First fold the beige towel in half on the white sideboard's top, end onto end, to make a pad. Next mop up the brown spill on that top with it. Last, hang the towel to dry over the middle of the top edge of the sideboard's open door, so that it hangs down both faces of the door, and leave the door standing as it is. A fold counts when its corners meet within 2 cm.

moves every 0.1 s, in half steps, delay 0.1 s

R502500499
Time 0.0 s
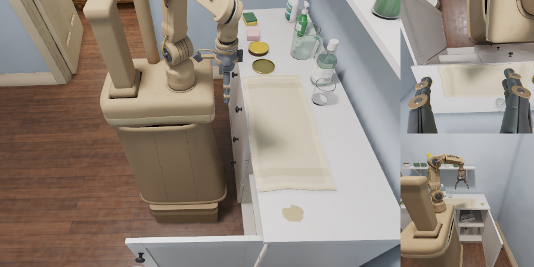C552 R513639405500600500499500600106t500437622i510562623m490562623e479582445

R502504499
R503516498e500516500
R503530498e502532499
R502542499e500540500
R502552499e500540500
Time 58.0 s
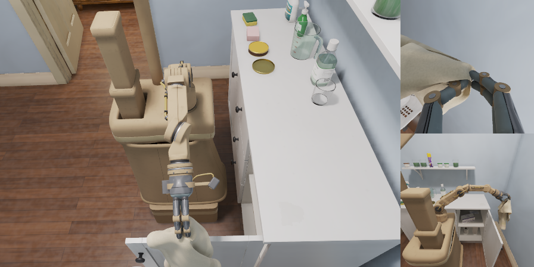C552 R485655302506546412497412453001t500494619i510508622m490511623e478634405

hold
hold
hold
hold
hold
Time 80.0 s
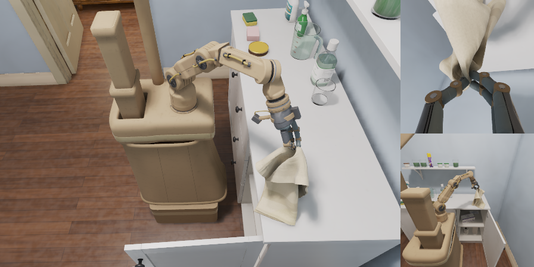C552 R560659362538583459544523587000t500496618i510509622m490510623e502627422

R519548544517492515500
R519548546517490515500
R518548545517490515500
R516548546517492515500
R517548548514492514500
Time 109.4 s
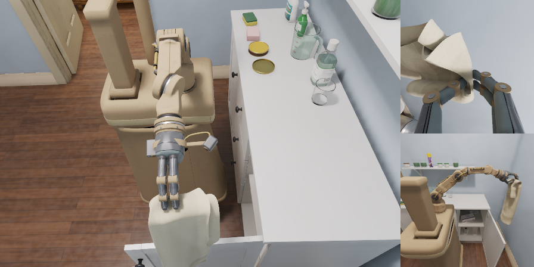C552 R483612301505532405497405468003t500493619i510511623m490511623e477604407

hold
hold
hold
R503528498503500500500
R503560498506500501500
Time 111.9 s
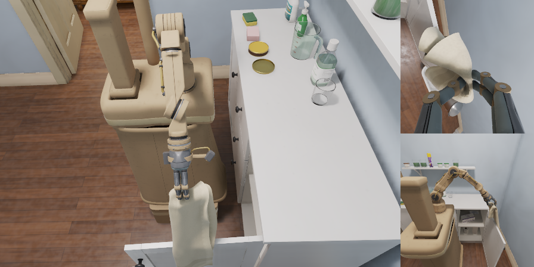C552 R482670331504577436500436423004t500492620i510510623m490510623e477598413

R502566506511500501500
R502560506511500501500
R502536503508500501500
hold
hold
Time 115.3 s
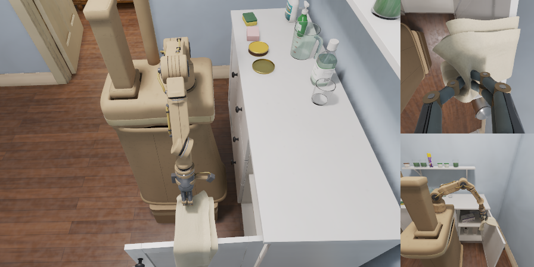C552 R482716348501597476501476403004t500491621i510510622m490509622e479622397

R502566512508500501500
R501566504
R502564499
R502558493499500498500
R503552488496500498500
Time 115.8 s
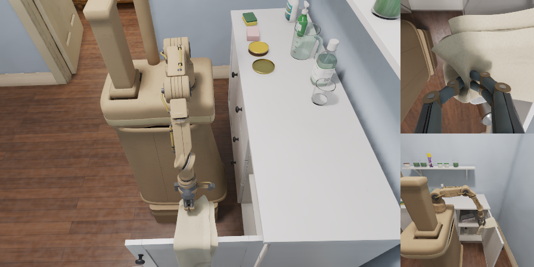C552 R482732350501598481501481402004t500491621i510509622m490508622e479634394

R502548483492500499500
R501546482487500500500
R501542479486500501500
R503540478486500498500
R504538476486500498500
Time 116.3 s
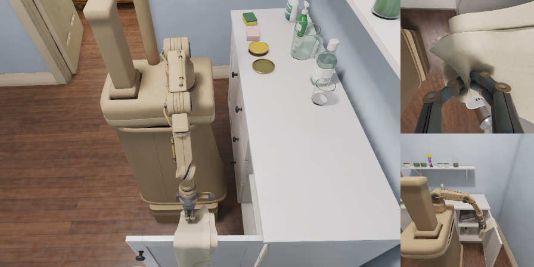C552 R482745346501596473501473404004t500491621i510509622m490509622e478649394

R501534476487500500500
R503520485490500500500
hold
R502500499
hold
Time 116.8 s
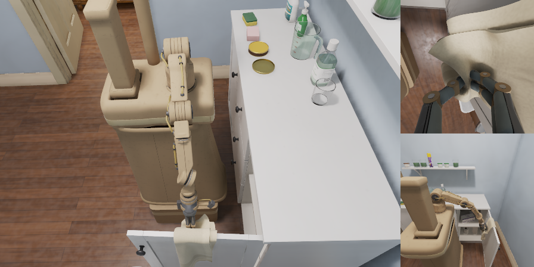C552 R482752341502593464501464407004t500491621i510510622m490509622e478660397

hold
hold
hold
hold
hold
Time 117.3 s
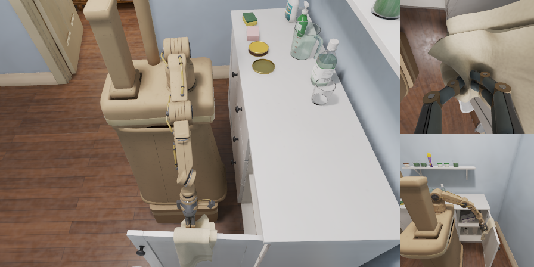C552 R482752341502593464501464407004t500491621i510510622m490509622e478660397

hold
hold
hold
hold
hold
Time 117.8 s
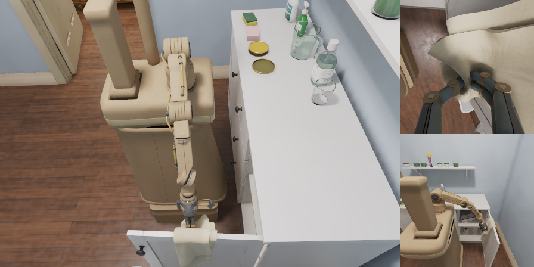C552 R482752341502593464501464407004t500491621i510510622m490509622e478660397

hold
hold
hold
hold
hold
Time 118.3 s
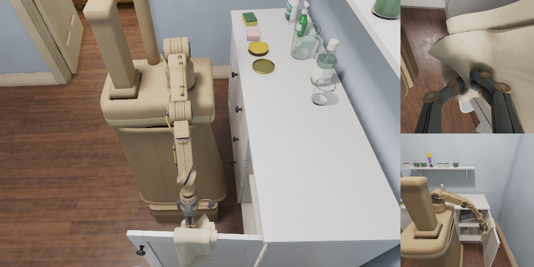C552 R482752341502593464501464407004t500491621i510510622m490509622e478660397

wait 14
Rt500519490i500484493m500484493
Rt500507497i500494498m500494498
Rt500495501i500504500m500505500
Rt500492501i500506500m500507500
Rt500493501i500506500m500507500
Rt500494501
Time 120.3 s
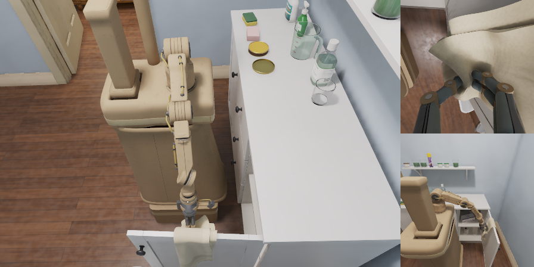C552 R482752341502593464501464407015t500485622i510514623m490514623e478660397

Rt500498500i500502500m500502500
Rt500498500i500502500m500502500
Rt500497500i500504500m500504500
hold
hold
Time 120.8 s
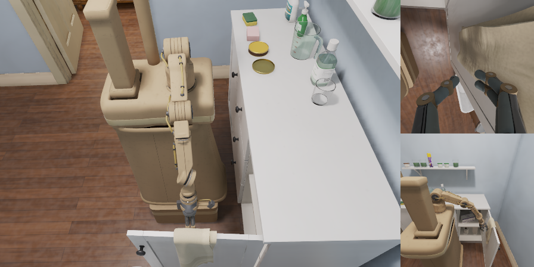C552 R482752341502593464501464407024t500480622i510519623m490519623e478660397

hold
Rt500495500i500505500m500505500
hold
hold
hold
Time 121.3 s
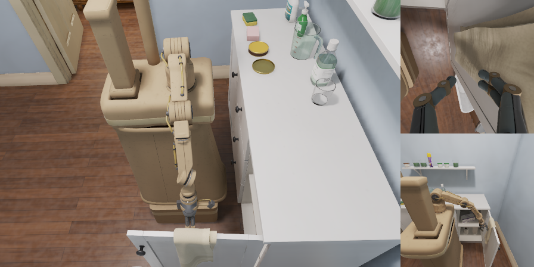C552 R482752341502593464501464407035t500475622i510524623m490524623e478660397

hold
Rt500499500i500502500m500502500
R502496506t500497500i500503500m500503500
R502490512t500498500i500501500m500501500
R502482519503500500500t500496500i500504500m500504500
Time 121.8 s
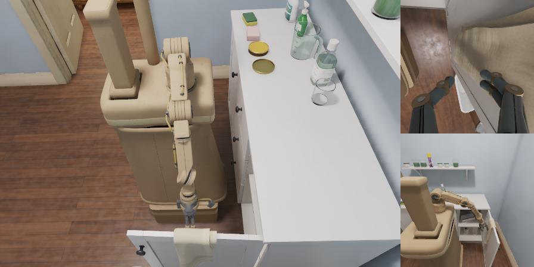C552 R482752342502593464501464407040t500473622i510527623m490527623e478659397

R500478523506500501500m500503500
R501470524508500501500
R501462527511500501500
R500454528513500500500
R500448526513500500500
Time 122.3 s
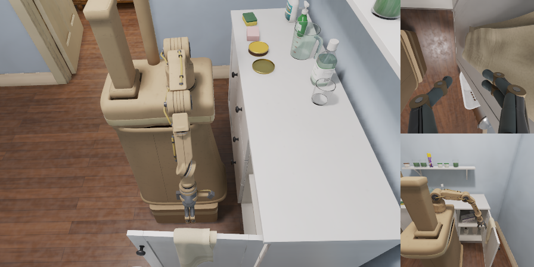C552 R482742349502596471501471404046t500470622i510530623m490529623e479643394

R498440520511500501500
R496432514510500503500
R493424508508500501500
R492418503508500501500
R491416502507500502500
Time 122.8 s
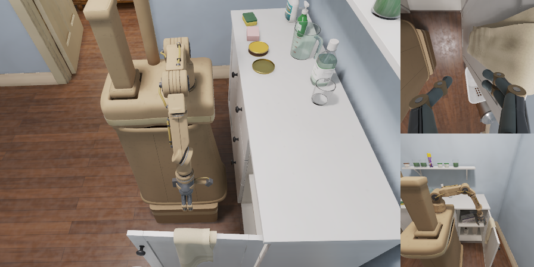C552 R480725352502598479501479402046t500469622i510530623m490529623e478628395

R491416502507500502500
R496444501
R500480500
hold
hold
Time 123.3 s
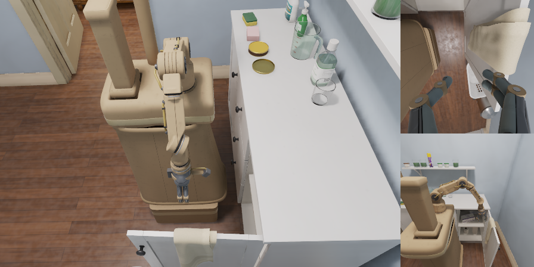C552 R478711353501598482501482402046t500469622i510530623m490529623e477616399

hold
R468518492492502503500
R434534484485502507500
R418540481483500508500
R418542481483500508500
R420542479482502509500
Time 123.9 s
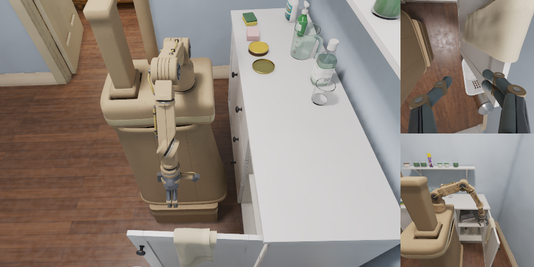C552 R467717350497597475502475403046t500469622i510530623m490529623e471620397

R423542480482502509500
R431540478483500508500
R442538475486500508500
R458536472489500506500
R472532471491500505500
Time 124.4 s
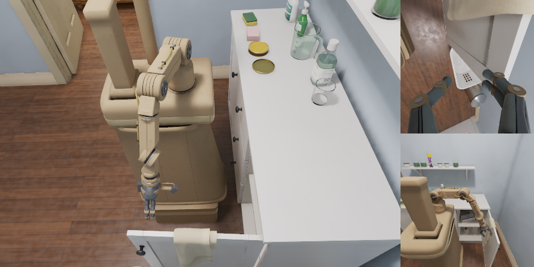C552 R447728344490592461503461408046t500469622i510530623m490529623e461632396

R483522478492500503500
R490512485
R497506487497500500500
R498504488
R501502489
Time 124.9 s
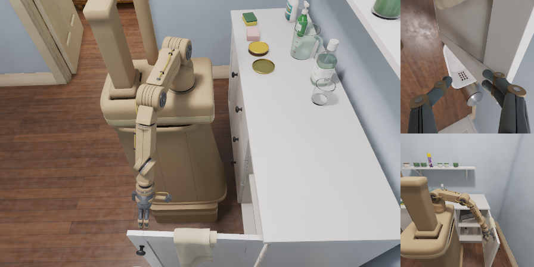C552 R443733338489589457504457410046t500469622i510530623m490529623e459642396

R503502488
R503500488
R503500490
R501500492
R501500492
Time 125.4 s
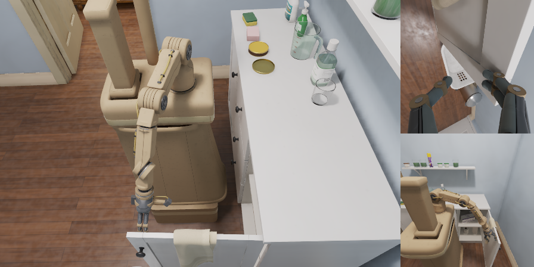C552 R442734335489589456504457410046t500469622i510530623m490529623e459645396

R503500490
R503500490
R502500493
R502498493
R501498492
